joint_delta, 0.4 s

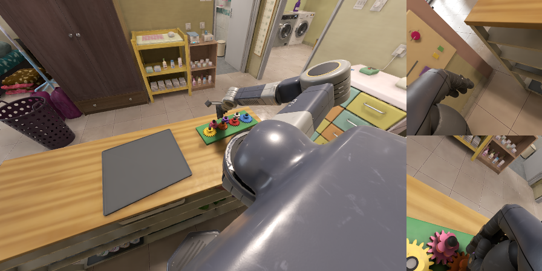R joints 91 102 -121 87 71 -32 55, 413 -594 891, 0 0 -100, 76 -65 0, 0, tips 21 44 81, 16 53 126, 6 43 75, -10 40 66, -22 39 60. L joints 107 4 -62 127 12 -92 -10, 331 409 876, 0 1 -100, -87 -50 0, 96, tips 15 12 123, 21 -106 124, 4 -106 125, -13 -107 122, -28 -104 102. Torso joints 560. Base. Head -50 48. Camera 83 -62 1420, 43 -51 -74, -76 -65 0

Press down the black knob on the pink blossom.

R463489493487477493534500t501501500i501495499m500500500r500500500l500499500 L502497501500500501497500 B500500500
